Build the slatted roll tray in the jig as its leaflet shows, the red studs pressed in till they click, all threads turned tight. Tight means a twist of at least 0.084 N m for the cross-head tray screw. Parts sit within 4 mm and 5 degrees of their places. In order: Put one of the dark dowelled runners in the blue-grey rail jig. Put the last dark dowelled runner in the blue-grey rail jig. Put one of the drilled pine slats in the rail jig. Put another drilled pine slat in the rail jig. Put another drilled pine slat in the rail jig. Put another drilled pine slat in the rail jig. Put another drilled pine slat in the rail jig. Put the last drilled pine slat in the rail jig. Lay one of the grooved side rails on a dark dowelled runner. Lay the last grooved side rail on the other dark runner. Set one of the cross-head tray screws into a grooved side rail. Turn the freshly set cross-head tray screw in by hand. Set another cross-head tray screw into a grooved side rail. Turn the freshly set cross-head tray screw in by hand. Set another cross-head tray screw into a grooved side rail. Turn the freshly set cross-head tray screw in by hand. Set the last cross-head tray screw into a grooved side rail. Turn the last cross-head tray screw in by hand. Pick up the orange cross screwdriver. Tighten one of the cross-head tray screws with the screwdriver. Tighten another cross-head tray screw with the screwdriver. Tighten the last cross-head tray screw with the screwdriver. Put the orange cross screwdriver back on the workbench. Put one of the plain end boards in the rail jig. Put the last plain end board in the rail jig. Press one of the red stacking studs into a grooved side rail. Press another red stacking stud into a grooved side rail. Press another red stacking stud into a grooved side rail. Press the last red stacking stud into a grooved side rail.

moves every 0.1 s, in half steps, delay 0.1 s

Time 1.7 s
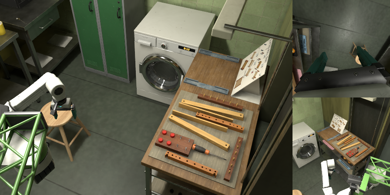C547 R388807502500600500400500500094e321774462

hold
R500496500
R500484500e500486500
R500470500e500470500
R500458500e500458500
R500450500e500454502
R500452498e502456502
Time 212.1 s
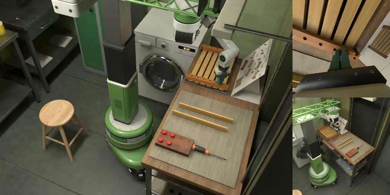C547 R624844605500600499600501507008e587745667

R500498504502612499500e542452489
R500498504502612499500e521478492
R500498504502612499500e505496497
R502498503502612499500e495504503
R502498503502612499500e497502502
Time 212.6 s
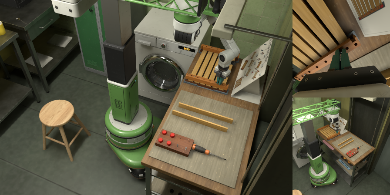C547 R624845606499600499558500419008e595736665

R502498503501612497500e498498501
R501498502501612497500e493502504
R503498501499604498507e507494496
R503498501500566500500
R503498501500526500500
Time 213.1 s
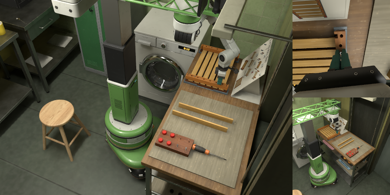C547 R624845606499600500467499406008e595736665

hold
hold
hold
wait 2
R500500500500454500500
R500500500500408500500
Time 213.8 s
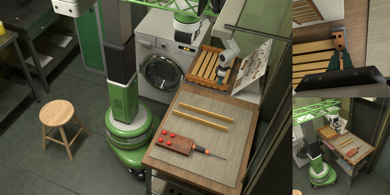C547 R624844606499600500462500408015e596734664

R498500501502390499500e448556514
R498500501502390499500
R499500498500388500500
R500500500500388500500
R500500500500388500500
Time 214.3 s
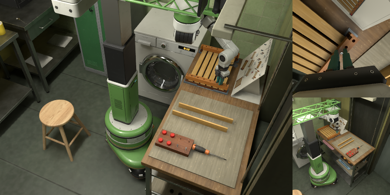C547 R624844606500600500551500414015e584747667

R500498500500388500500
R500498500500388500500
R500500500503388501500
R500502500501388502500
R500500500500388500500e452566475
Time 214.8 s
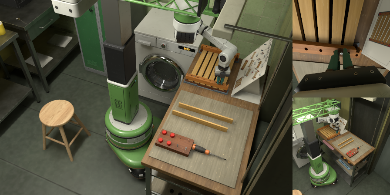C547 R624844606500600500600500499015e572762666

R500500500502388499500
R499500498500390500500
R500500500500390500500
R500498500500388500500
R500500500501388502500
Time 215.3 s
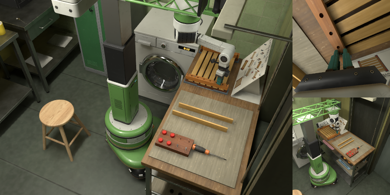C547 R624844606500600500553500585015e560779658

R498500501501388502500e464566443
R500500500500388500500
R499500498500388500500
R500500500501390502500e486534462
R500500500503390501500e498510489
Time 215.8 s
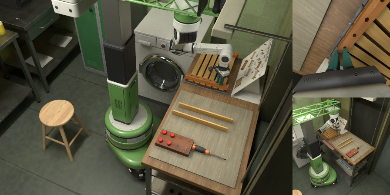C547 R624844606500600499454501589015e550796643

R500500500502388499500e500500500
R499498498500388500500e502494508
R500498500500388500500e503492510
R501500502500388500500e500496504
R499500498500388500500e493514483
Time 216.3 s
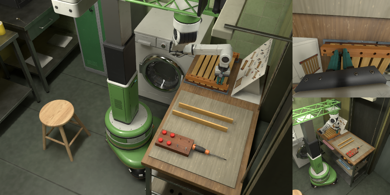C547 R624844606500600500400500508015e550796642

R499500498500396500500
R500500500500434500500
R500500500500474500500
hold
R500498500500500500492
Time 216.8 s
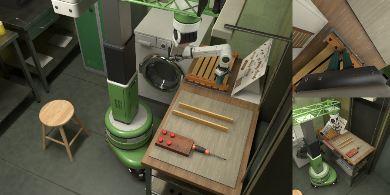C547 R624845606500600500419500441015e548801635

hold
hold
hold
hold
hold
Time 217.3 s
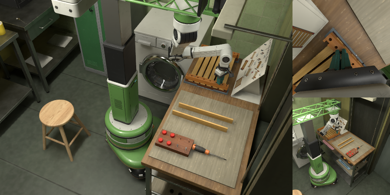C547 R624844606500600500419499441008e548801635

hold
R500500500500500500497
hold
hold
R500500500500546500500
R500500500500592500500
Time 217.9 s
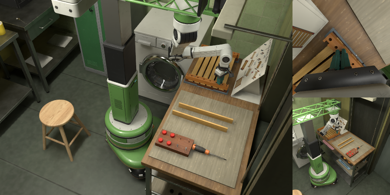C547 R624844606500600500417499444007e548801635

R500500500500612500500e529438576
R499500498500612500500
R499500498500612500500
R499500498500612500500
R497500499500612500500
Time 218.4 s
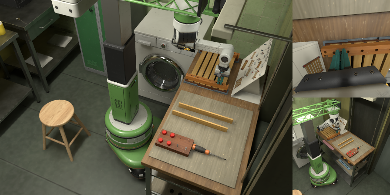C547 R624844606500600500408500539007e555787652

R497500499500612500500
R498500501500612500500e547430540
R498500501501612502500
R497500502501612502500
R497500502500612500500
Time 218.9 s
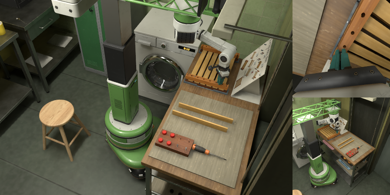C547 R625844606500600499486501599007e567769663

R497500502502612499500
R497500502503612501500
R497500502503612501500
R497500502503612501500
R497500502503610501500e554438501
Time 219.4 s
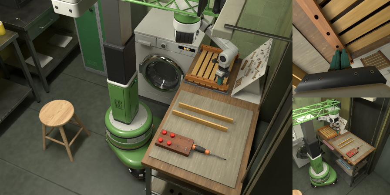C547 R625845605500600499577500563007e579754667

R497500502503610501500
R497500502502612499500
R498500501500612500500
R498500501500612500500
R498500501502612499500e527474491
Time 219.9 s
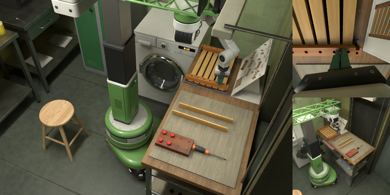C547 R624845605500600499595500467007e592739666

R500500500502612499500e505500497
R500500500502612499500e496510500
R500500500500612500500e498502501
R502500499500612500500e502500499
R501500497499612498500e498500501
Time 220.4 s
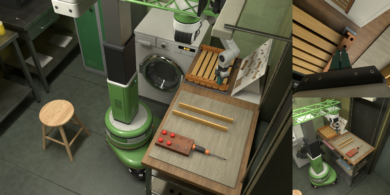C547 R624845606499600500522501402008e595736665

R501500497497606499510e497500502
R498500497498568501507e497502502
R500500496500526500500
hold
R500500500
